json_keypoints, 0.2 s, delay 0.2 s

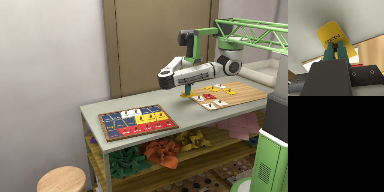R 623 73 78, 0 -1 -100, 96 -27 0, 12. Base. Camera -736 1030 762, 84 -38 -39, -42 -91 -3
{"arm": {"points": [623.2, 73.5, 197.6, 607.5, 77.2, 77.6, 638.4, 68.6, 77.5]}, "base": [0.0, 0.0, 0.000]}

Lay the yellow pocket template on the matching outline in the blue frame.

{"arm": {"points": [603.5, 182.3, 198.0, 593.1, 182.1, 78.1, 613.3, 183.0, 78.0]}, "base": [0.2, -0.1, 0.000]}
